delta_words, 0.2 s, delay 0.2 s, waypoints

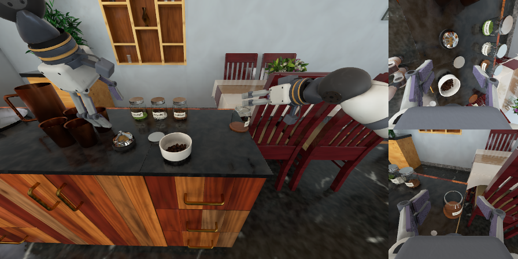R 234 170 460, -25 43 87, 96 0 28, 100. L -234 153 333, 4 91 41, 15 -41 90, 86. Camera 339, 0 56 83, 100 0 0

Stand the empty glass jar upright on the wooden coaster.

done
